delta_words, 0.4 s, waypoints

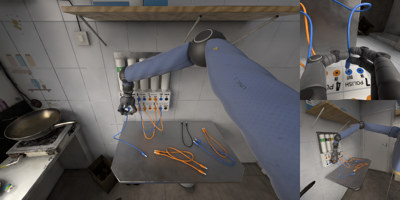R -184 554 704, -15 98 10, -99 -15 2, 0, tips 0 -14 159, 15 8 160, -15 9 159. Base. Head 7 31. Camera 772, 0 52 86, 100 0 0

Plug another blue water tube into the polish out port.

R left 2 down 11 away 16 tipaway 0t500505498i500497498m500498499 B500500500 E500500
